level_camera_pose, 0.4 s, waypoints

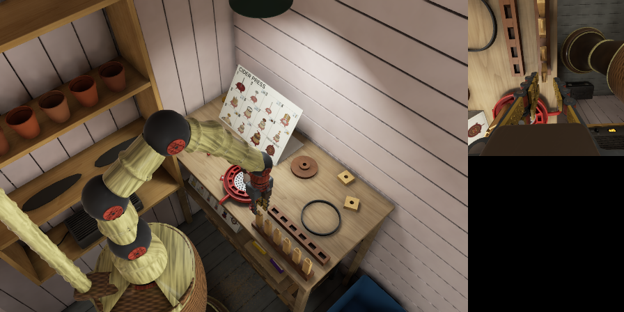R 31 1273 732, -1 100 0, -76 -1 -65, 28. Base. Camera 1442, -4 79 61, 100 5 0
R508818433499600500424499435028 B500500500

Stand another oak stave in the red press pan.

R508824434
